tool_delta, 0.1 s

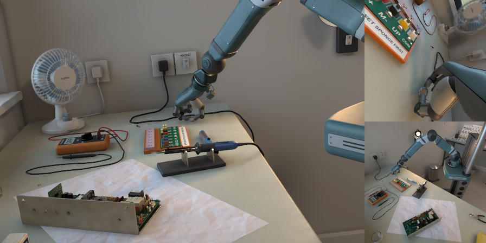R -7 413 1461, 14 93 35, -96 5 26, 11, tips 18 28 107, 18 63 108, 7 44 67. Base. Camera 417, -2 27 96, 100 9 0

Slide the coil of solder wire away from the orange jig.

R500500500500500500499t500500500m500500501 B500500500
